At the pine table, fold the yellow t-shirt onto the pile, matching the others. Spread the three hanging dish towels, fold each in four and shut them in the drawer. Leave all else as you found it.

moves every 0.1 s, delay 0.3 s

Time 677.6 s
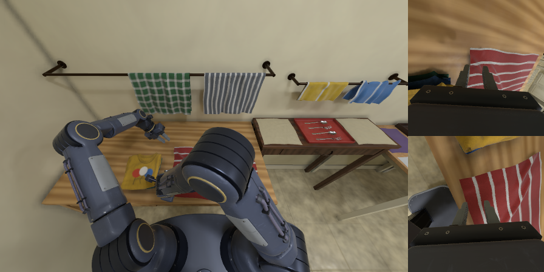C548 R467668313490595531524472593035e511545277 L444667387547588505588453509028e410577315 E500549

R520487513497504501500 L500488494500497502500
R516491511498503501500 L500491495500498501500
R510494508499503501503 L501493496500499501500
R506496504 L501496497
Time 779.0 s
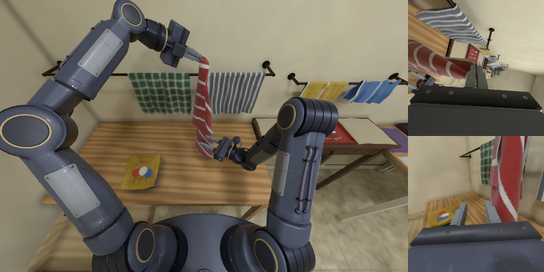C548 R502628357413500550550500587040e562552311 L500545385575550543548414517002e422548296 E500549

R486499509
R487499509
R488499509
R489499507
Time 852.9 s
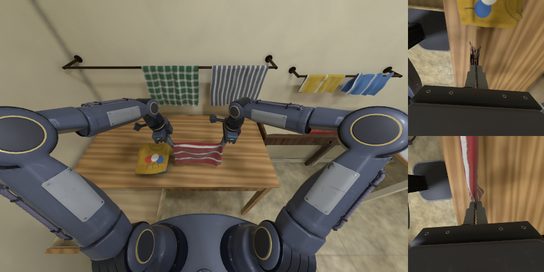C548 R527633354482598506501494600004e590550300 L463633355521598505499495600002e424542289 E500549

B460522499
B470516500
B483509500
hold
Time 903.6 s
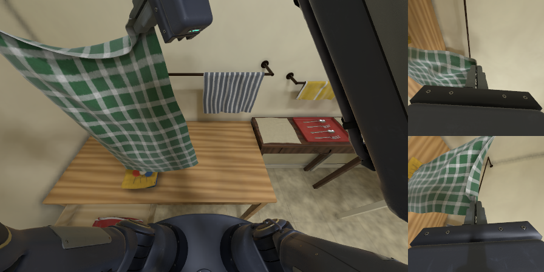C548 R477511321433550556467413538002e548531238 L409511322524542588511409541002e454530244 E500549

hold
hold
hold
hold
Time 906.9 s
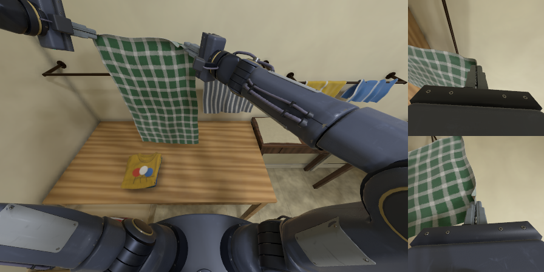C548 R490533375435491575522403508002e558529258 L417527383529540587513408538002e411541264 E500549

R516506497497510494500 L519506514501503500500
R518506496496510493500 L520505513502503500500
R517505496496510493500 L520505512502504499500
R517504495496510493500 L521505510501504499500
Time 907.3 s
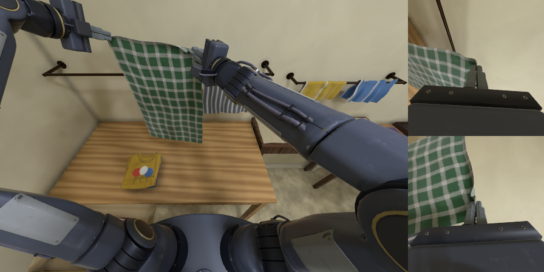C548 R496537376448494585519402505002e554529253 L424530390534539586514408536002e409545271 E500549

R518504494496510493500 L522505508501504500500
R519504493495509493500 L524504506502503500500
R520504491493507493500 L525504504502503499500
R522503489491505493500 L528504503502504499500
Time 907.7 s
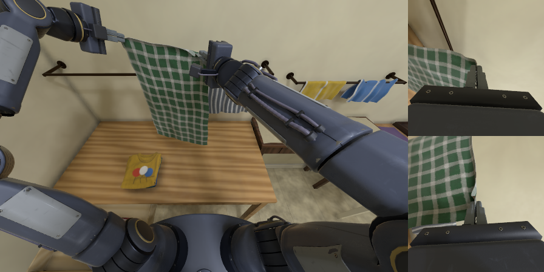C548 R502539375460504591510401508002e553529248 L432533396539537585515407534002e408547277 E500549

R523502486490504493500 L529504503502504499500
R523502483490504494500e543506505 L531504502502504499500
R523503481490504494500e537507503 L532504501502504499500
R522504483490504494500e505502488 L530503500501504500500
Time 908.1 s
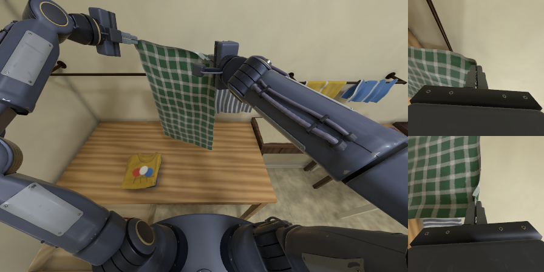C548 R510541372470516594501402517002e561530245 L442535399543534583516406531002e409547279 E500549

R520503483490503494500e473498472 L528502500501504500500
R518500482491503494500e459498468 L527502499502504499500
R518500482492504495500e465501474 L528502499502504499500
R520501483493505497500e471502479 L531502499501504499500
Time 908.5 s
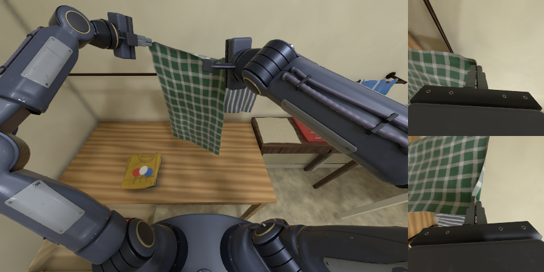C548 R519543366477532592494405531002e572532245 L454537400548532581517405528002e409547281 E500549

R521502484494505498500e475503482 L532501499501503499500
R520501484495504497500e478504485 L531500498502503499500
R520501484495504497500e481504488 L531500498502503499500
R520501484494505498500e482504490 L531501499501503499500
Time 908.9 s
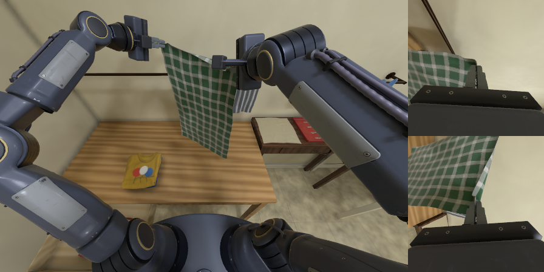C548 R527543359484543589490410542002e559532233 L466538401554530579517405525002e411548285 E500549

R520501484494505498500e482504492 L532501499501503499500
R520501484494505497500e482504493 L532501499501504500500
R519501484494505497500e481504494 L532500498502504500500
R519501485494505498500e480503496 L531500498502503499500
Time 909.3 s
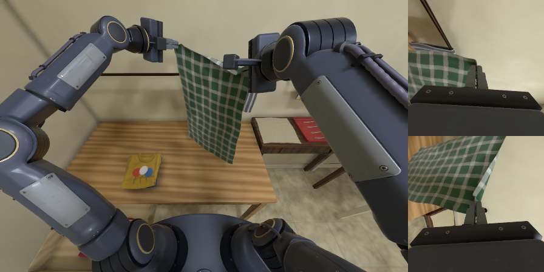C548 R533544354490549586490413548002e550533227 L477539401557528577516404523002e414548288 E500549

R519502486494505498500e480504498 L531500498501503499500
R515501489496504498500e485503499 L524500498501502499500
R508500494e492502500 L512500499
hold
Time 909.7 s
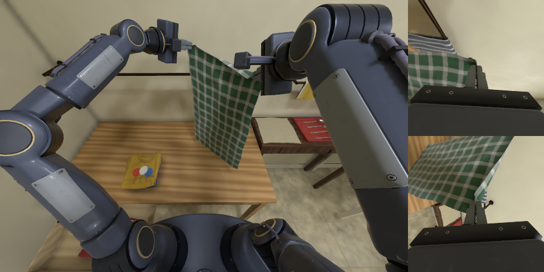C548 R542545347499557582491418557002e543535225 L492540401561527574517404520002e418548292 E500549

hold
hold
hold
hold
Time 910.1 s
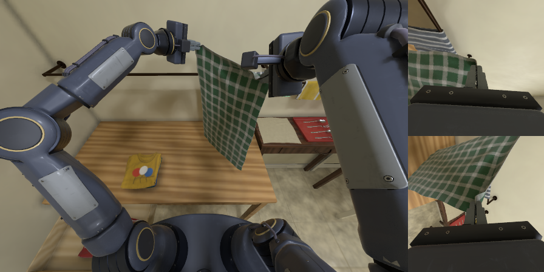C548 R546545345502560580491420560002e539536224 L498540400563526573516403519002e420548294 E500549

hold
hold
hold
hold
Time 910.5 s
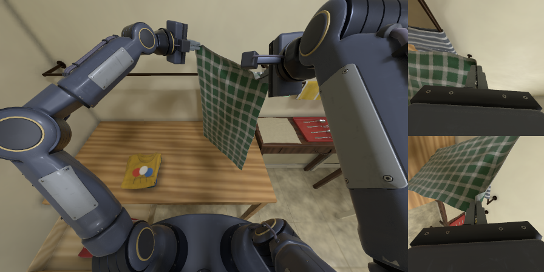C548 R546545345502560580491420560002e539536224 L498540400563526573516403520002e420548294 E500549

hold
hold
hold
hold
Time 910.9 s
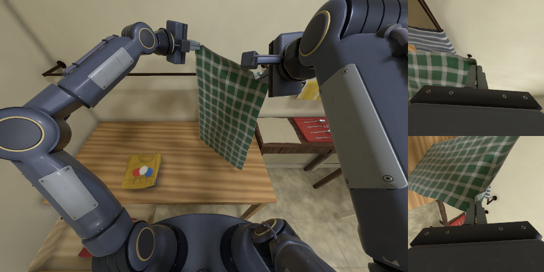C548 R546545345502560580491420560002e539536224 L498540400563526573516403520002e420548294 E500549

hold
hold
hold
hold
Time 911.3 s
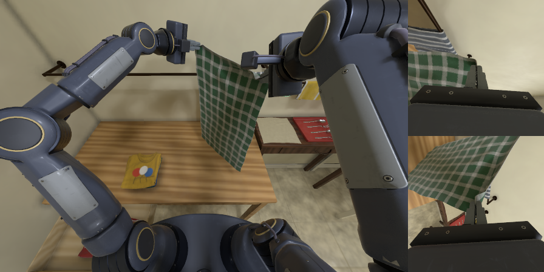C548 R546545345502560580491420560002e539536224 L498540400563526573516403520002e420548294 E500549

hold
hold
hold
hold
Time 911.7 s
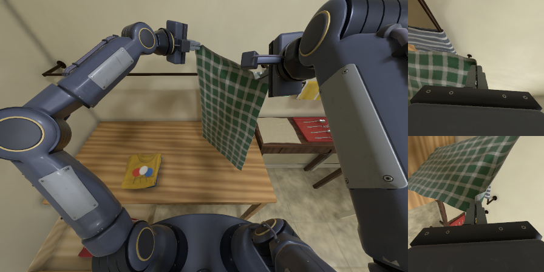C548 R546545345502560580491420560002e539536224 L498540400563526573516403520002e420548294 E500549

hold
hold
hold
hold
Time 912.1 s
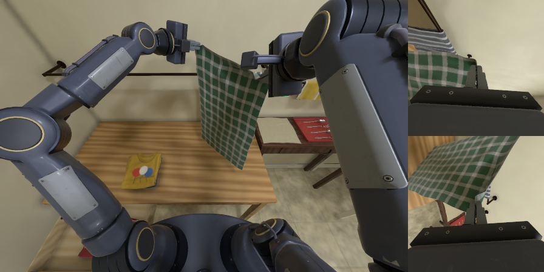C548 R546545345502560580491420560002e539536224 L498540400563526573516403520002e420548294 E500549

hold
hold
hold
hold
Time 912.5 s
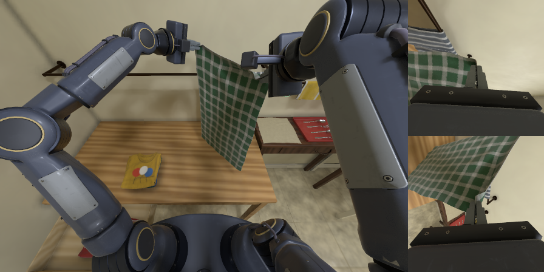C548 R546545345502560580491420560002e539536224 L498540400563526573516403520002e420548294 E500549

hold
hold
hold
hold
hold
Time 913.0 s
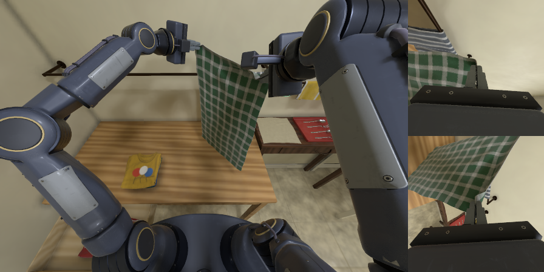C548 R546545345502560580491420560002e539536224 L498540400563526573516403520002e420548294 E500549

R502501498497501500500 L502500499500501500500
R505503498495501501500e495498508 L503502499
R507506498493501502500e492497512 L505504500501501500500
R509507498491501502500e495496515 L506505500
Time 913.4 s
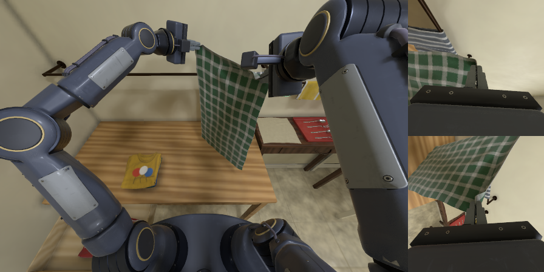C548 R546545345502560580491420560002e539536224 L498540400563526573516403520002e420548294 E500549

R510507498489502501500e502494517 L508506500501501500500
R511507498488502502500e507493519 L510506500
R511508498488502502500 L512506500501501499500
R512507497488502502500 L513506500501501499500
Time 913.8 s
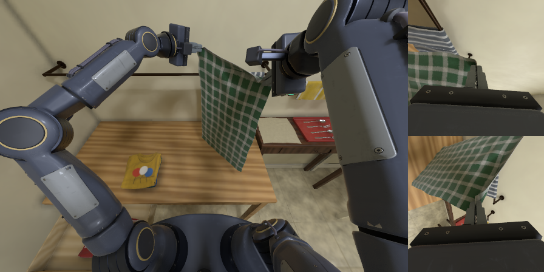C548 R548547345502569573494428569002e537535229 L500542401564525572517403519002e420549295 E500549

R512507497488502502500 L513506500501502499500
R512506497488502502500 L514505500
R513506497487502502500 L515504500500501500500
R513505497487502502500 L516504500501501500500
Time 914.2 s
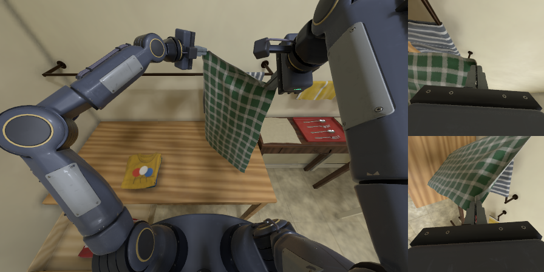C548 R553551345502580560498440580002e540532236 L505545401566524571516403517002e421549297 E500549

R513505497488502502500 L516503499501501500500
R513504497488502502500 L517503499501501500500
R513503496491502501500 L517502499501501499500
R514503496494503501500 L519502499501502499500
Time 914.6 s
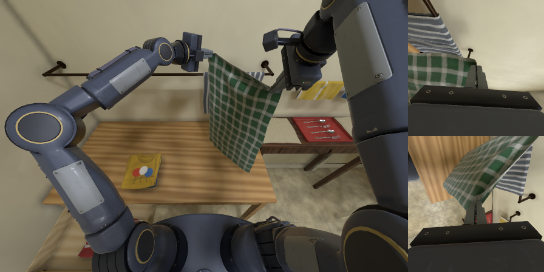C548 R558553344501589545502455589002e544530245 L511547402568523570516403516002e424550300 E500549

R514502494498504501500 L521502498
R516502493499504500500 L523501498501502500500
R517502490500504500500 L526501497501502499500e514504511
R517502490500504500500 L527501498
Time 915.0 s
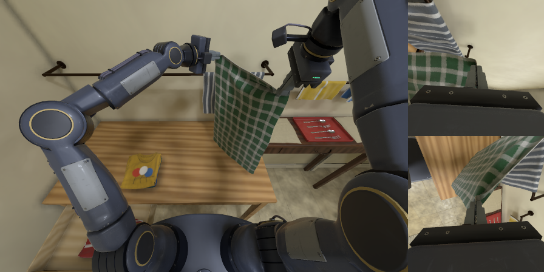C548 R562555343500594535505465594002e547529252 L517548402569522568516402516002e427550302 E500549

R516502489500504500500 L528501498501501499500
R516501488500504500500 L529500497501502500500
R516501487500504500500 L529500497501502500500
R516501487499505500500 L529501498501502499500
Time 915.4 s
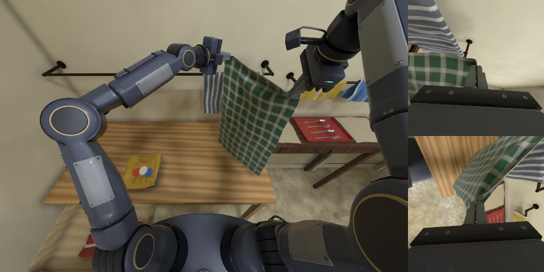C548 R570556340502594535511465593002e549529250 L529549401572521567515402514002e433551306 E500549

R515501487499505500500 L530501498
R514501488499504500500 L529501498501501499500
R512501489500504500500 L529500497501501499500
R510500489 L527501498501502500500
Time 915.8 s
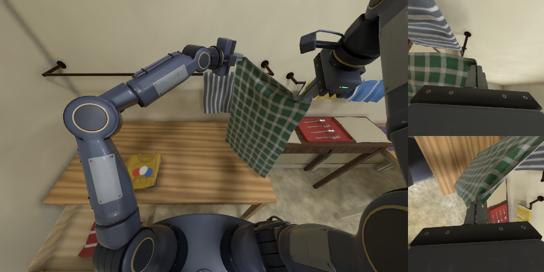C548 R577556336503594535517465592002e549530247 L542550401574520564515402513002e441552309 E500549

R509500490500502500500 L527500498
R509500491 L527501497500502500500
R508501491 L527501497500502499500
R507500491 L526501497
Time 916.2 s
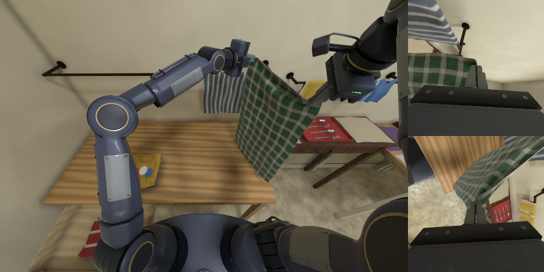C548 R581557332505594535521465591002e548530245 L554551400576519563515402512002e451553312 E500549

R507500491 L526500497501501499500e522510507
R507500491 L526500496501502499500
R506500492 L526501497
R505500492 L526500497501501500500
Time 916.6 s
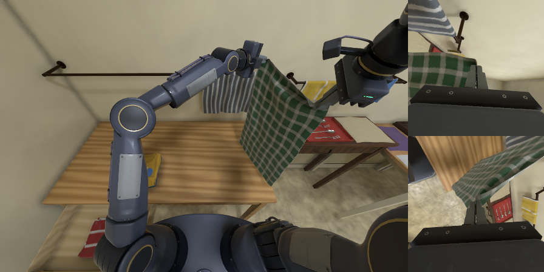C548 R585557329505594535522465591002e548530244 L565551399577519561515402512002e460556314 E500549

R505500491 L527500496501502500500
R505499491 L526500496
R503499492 L523500497500501499500
R502499493 L521500497501501499500
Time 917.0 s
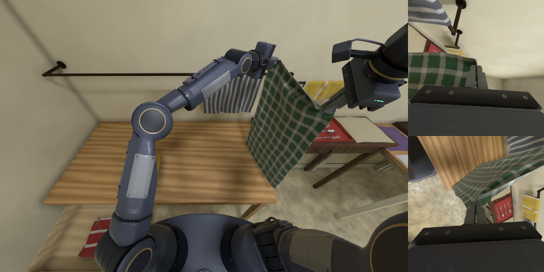C548 R588558327505594535522465591002e548530243 L577552399579518559515402511002e470560316 E500549

R501500495499500500500 L515500498
R500500496 L510499499
L503499500500500500500
R498499497 L500499499
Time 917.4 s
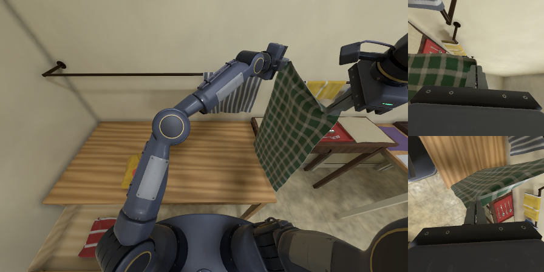C548 R590558324505594535522465591002e547530242 L587553398580518557515402510002e481565316 E500549

hold
hold
hold
hold
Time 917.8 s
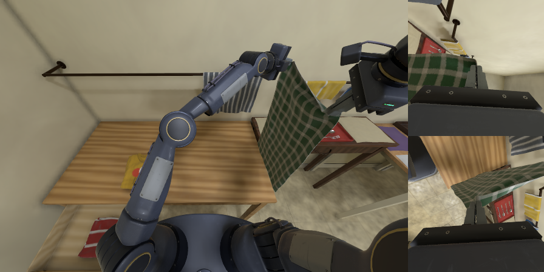C548 R590558324504594534522465591002e547530242 L589553397581518556515402510002e485567316 E500549

hold
hold
hold
hold
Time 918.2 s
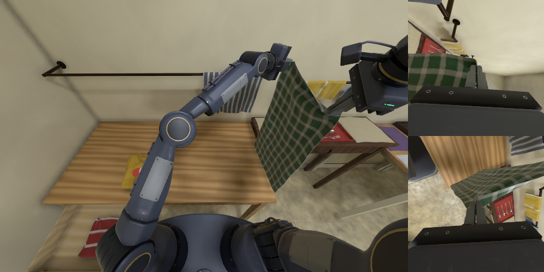C548 R590558324504594534522465591002e547530242 L589553397581518556515402510002e485567316 E500549

hold
hold
hold
hold
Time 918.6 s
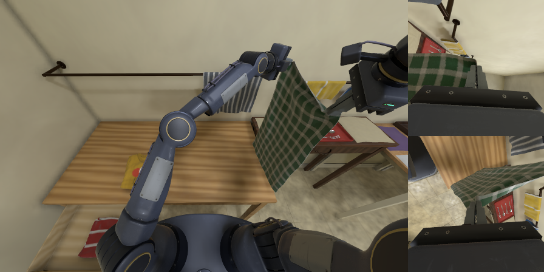C548 R590558324504594534522465591002e547530242 L589553397581518556515402510002e485567316 E500549

hold
hold
hold
hold
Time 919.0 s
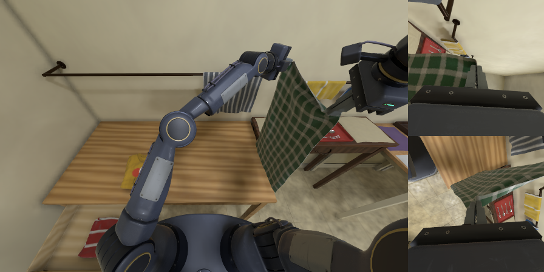C548 R590558324504594534522465591002e547530242 L589553397581518556515402510002e485567316 E500549

hold
hold
hold
hold
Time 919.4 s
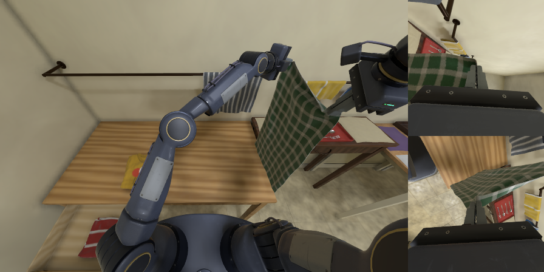C548 R590558324504594534522465591002e547530242 L589553397581518556515402510002e485567316 E500549

hold
hold
hold
hold
